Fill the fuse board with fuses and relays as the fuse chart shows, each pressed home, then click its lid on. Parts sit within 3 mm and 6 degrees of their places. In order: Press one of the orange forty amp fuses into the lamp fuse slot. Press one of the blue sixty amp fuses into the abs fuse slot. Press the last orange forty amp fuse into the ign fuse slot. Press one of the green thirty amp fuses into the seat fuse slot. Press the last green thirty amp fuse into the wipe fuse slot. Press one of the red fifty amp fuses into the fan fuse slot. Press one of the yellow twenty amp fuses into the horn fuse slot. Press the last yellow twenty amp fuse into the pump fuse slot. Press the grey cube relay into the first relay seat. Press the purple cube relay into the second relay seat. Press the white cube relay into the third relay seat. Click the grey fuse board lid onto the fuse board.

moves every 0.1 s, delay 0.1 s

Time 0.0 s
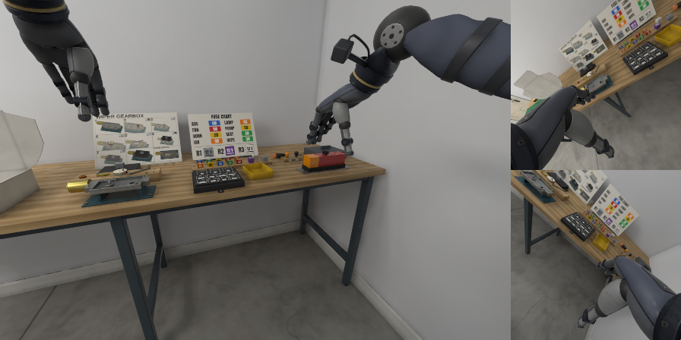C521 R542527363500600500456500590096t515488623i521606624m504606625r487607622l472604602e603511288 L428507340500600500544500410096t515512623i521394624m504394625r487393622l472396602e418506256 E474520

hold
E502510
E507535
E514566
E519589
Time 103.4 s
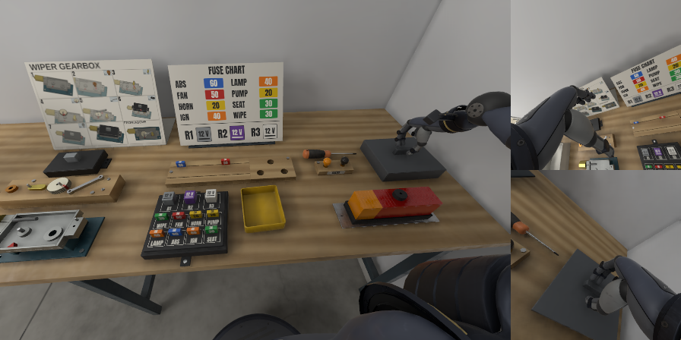C547 R623606374500600500491500600032t515523624i524570625m506570625r490540566l478540559e632558271 L440497350500600500535500406096t515512623i521394624m504394625r487393622l472396602e421495268 E480547

R513502509
R507500505
R503499501
hold
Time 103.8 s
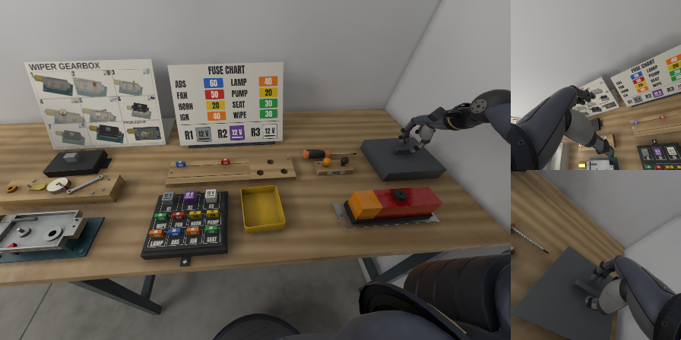C547 R628607377500600500491500600032t515523624i524570625m506570625r490540566l478540559e631556274 L440497350500600500535500406096t515512623i521394624m504394625r487393622l472396602e421495267 E480547

hold
R501507500t500505500i500496500m500496500
R501513501m500495500
R501514501500499500500t500505500i500495500
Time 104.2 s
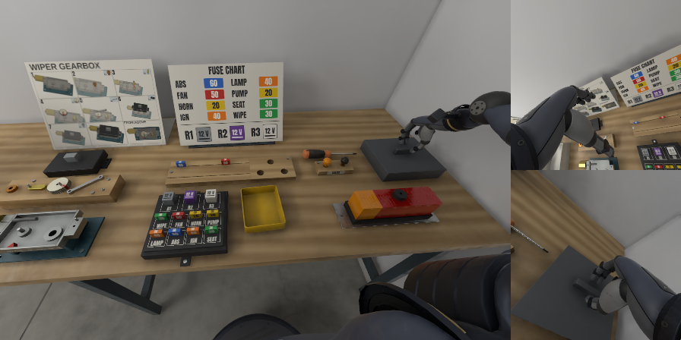C547 R628609377500600500492500600028t515525624i524568625m506568625r490540566l478540559e631556274 L440497350500600500535500406096t515512623i521394624m504394625r487393622l472396602e421495267 E480547

R500510501t500505500i500495500m500495500
R500506499t500504500i500495500m500495500
Rt500504500i500495500m500495500
Rt500504500i500495500m500495500
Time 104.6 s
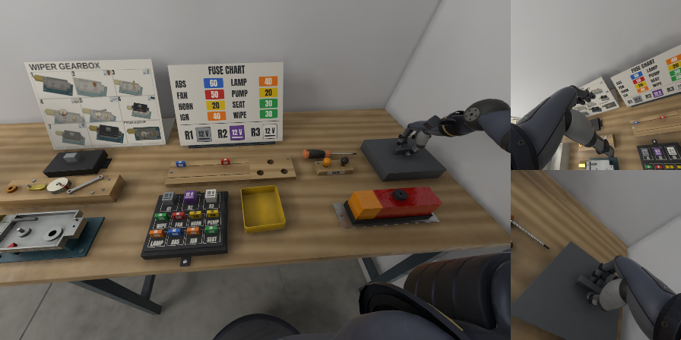C547 R628612378500600500491500600016t515531624i524562625m506562625r490540566l478540559e631556275 L440497350500600500535500406096t515512623i521394624m504394625r487393622l472396602e421495267 E480547

Rt500504500i500495500m500495500
Ri500495500m500495500
Rt501505499i499498499m500498499
Rt501512496i499496498m500496497r500500497l501500498
Rt502520493i498493497m500494496
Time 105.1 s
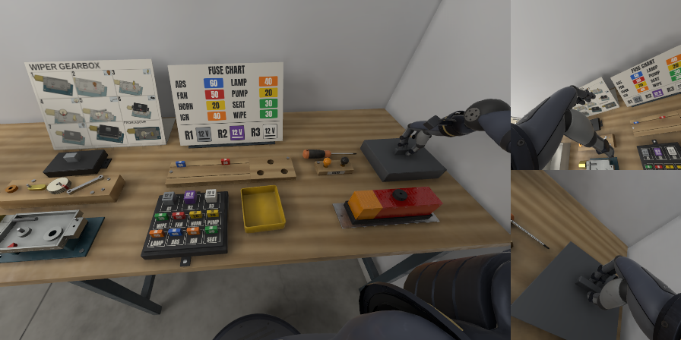C547 R628612378500600500491500600011t515532625i524558626m506558626r490540566l478540559e631556275 L440497350500600500535500406096t515512623i521394624m504394625r487393622l472396602e421495267 E480547

Rt502519493i499492497m500492496r500500497l501500497
Ri498490496m499491496r500500497
Rr500500497l500500498
Ri498490497r500500497l500500498
R499499500i499491497r500500497l500501498
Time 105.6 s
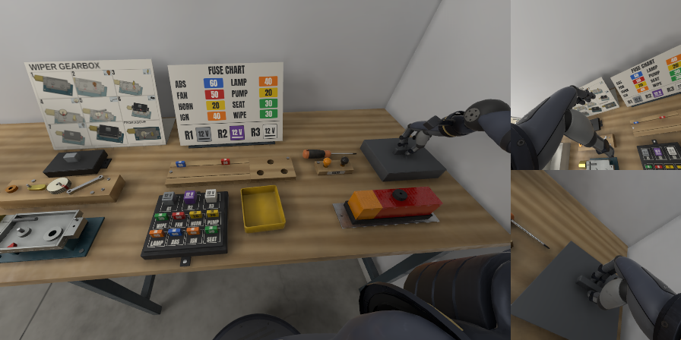C547 R628612377500600500491500600009t515534624i523558625m506558625r490540561l479540556e631556275 L440497350500600500535500406096t515512623i521394624m504394625r487393622l472396602e421495267 E480547

hold
Rr500501497l500501498
hold
hold
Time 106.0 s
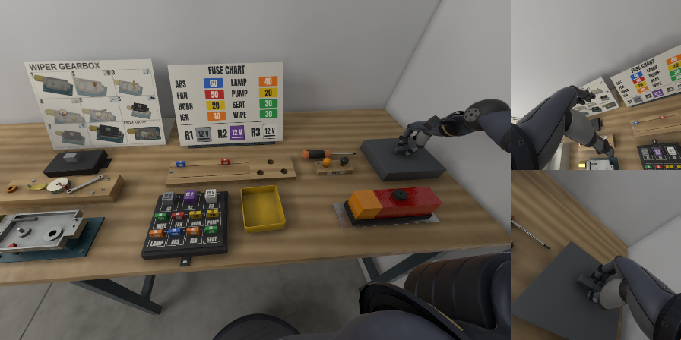C547 R628612377500600500491500600009t515534624i524558625m506558625r491540558l479541553e631556275 L440497350500600500535500406096t515512623i521394624m504394625r487393622l472396602e421495267 E480547

R500494500r499501499l500501498e499505500
R500487500e500505499
R499476500e501500499
R499466500r500502499e500497500
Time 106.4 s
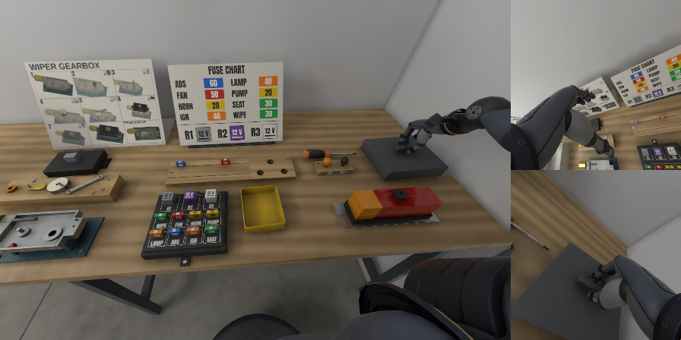C547 R628610378500600500491500600009t515534624i524558625m506558625r490542557l478542551e631558274 L440497350500600500535500406096t515512623i521394624m504394625r487393622l472396602e421495267 E480547

R498455499e499499502
R496448499
R483453494
R469463489
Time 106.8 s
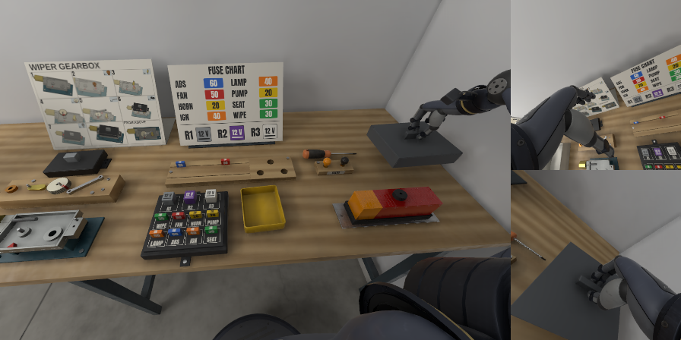C547 R627593377500600500491500600009t515534624i524558625m506558625r490543556l478542550e631557275 L440497350500600500535500406096t515512623i521394624m504394625r487393622l472396602e421495267 E480547

R457478484
R450490482
R448497481
R448499481
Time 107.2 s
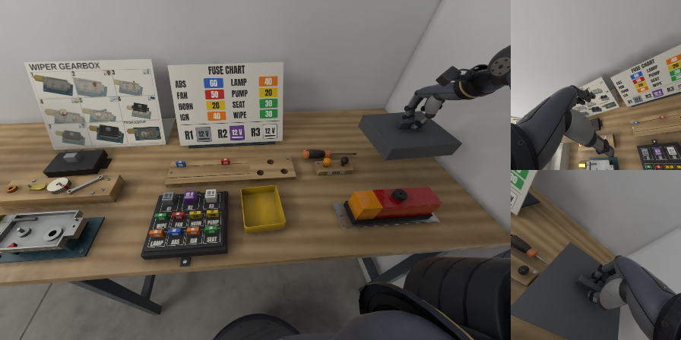C547 R611582371501600500491500600009t515534624i524558625m506558625r490543556l478542550e631557273 L440497350500600500535500406096t515512623i521394624m504394625r487393622l472396602e421495267 E480547

R448500481e499502502
R447500481e498501507
R447499482500500501500
R448499482
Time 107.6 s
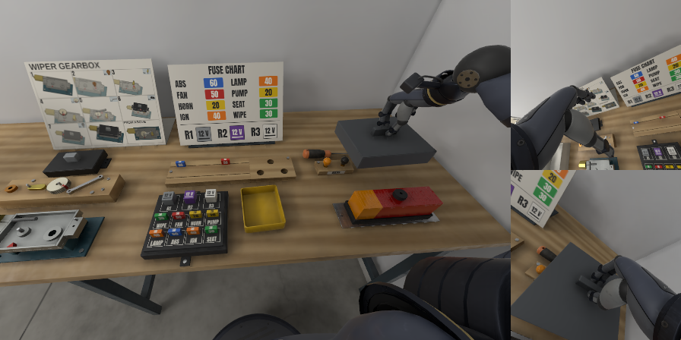C547 R588582363501600500491500600009t515534624i524558625m506558625r490543556l478542550e631557273 L440496350500600500535500406096t515512623i521394624m504394625r487393622l472396602e421495267 E480547

R448499481
R447499481
R447499481500501500500
R448500481
